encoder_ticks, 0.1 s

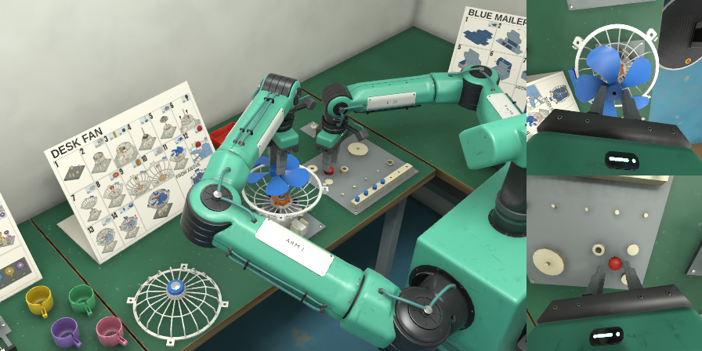R joints 92 38 -93 94 -88 88 -138, 625 -185 40, 0 0 -100, -24 97 0, 36. L joints 108 24 -93 91 106 -94 141, 592 63 192, 1 1 -100, -96 28 0, 29. Torso joints 494. Base. Camera -218 899 1168, 54 -53 -65, -69 -72 1
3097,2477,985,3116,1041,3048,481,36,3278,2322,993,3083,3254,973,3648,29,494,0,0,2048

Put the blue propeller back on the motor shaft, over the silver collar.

3098,2477,985,3115,1042,3049,482,36,3267,2311,991,3095,3248,988,3669,0,493,0,0,2048
